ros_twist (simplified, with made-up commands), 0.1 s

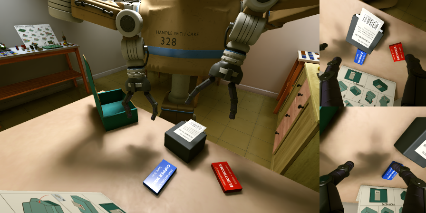R 351 -119 131, 18 11 -98, 6 99 12, 78, tips 0 -47 146, 0 47 147. L 350 119 201, 17 -21 -96, 4 98 -21, 126, tips 0 75 146, 0 -74 147. Base. Camera 780 36 465, -82 -16 -54, -20 98 2

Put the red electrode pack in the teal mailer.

right_twist: {linear: {x: 0.000, y: 0.000, z: 0.000}, angular: {x: 0.00, y: 0.00, z: 0.00}}
right_gripper: {position: 0.078}
right_thumb: {thumb_x: 0.000, thumb_y: 0.000, thumb_z: 0.000}
right_index: {index_x: 0.000, index_y: 0.000, index_z: 0.000}
left_twist: {linear: {x: 0.000, y: 0.000, z: 0.000}, angular: {x: 0.00, y: 0.00, z: 0.00}}
left_gripper: {position: 0.126}
left_thumb: {thumb_x: 0.000, thumb_y: 0.000, thumb_z: 0.000}
left_index: {index_x: 0.000, index_y: 0.000, index_z: 0.000}
cmd_vel: {linear: {x: 0.034, y: 0.024}, angular: {z: 0.48}}
